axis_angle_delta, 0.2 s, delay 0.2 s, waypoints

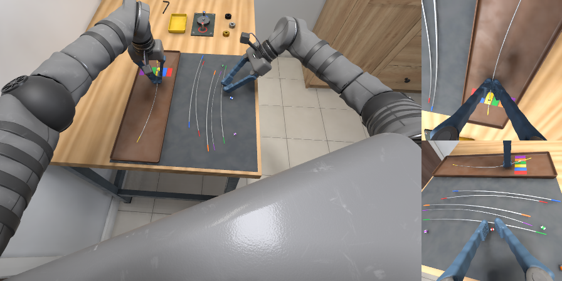R 550 -267 26, 11 69 -72, 99 -16 1, 15. L 678 -39 21, 11 -4 -99, 32 95 0, 0. Camera 80 -23 605, 43 -17 -89, -36 -93 0

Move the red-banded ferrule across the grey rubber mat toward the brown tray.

right position: -0.1 0.1 -0.4
left position: 0.0 0.0 -0.3; rotation: 0.14 -0.99 0.07 0.1
